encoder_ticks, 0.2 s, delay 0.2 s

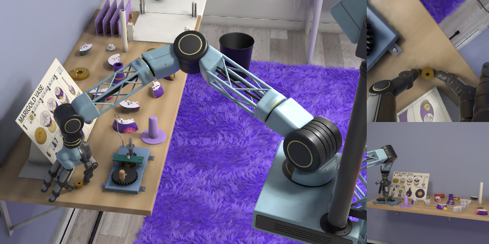R joints 24 71 65 82 -66 69 -9, 826 149 25, 0 0 -100, 53 85 0, 37, tips 0 -31 176, 30 117 164, 0 29 178, -30 116 164. Torso joints 486. Base. Camera -52 1368 1388, 29 -74 -60, -93 -36 0
2318,2861,2782,2982,1292,2834,1950,37,0,-31,176,30,117,164,0,29,178,-30,116,164,486,0,0,2048

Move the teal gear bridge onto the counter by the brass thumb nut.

2336,2825,2800,2997,1319,2853,1965,64,0,-46,176,30,124,157,0,44,178,-30,124,157,487,0,0,2048
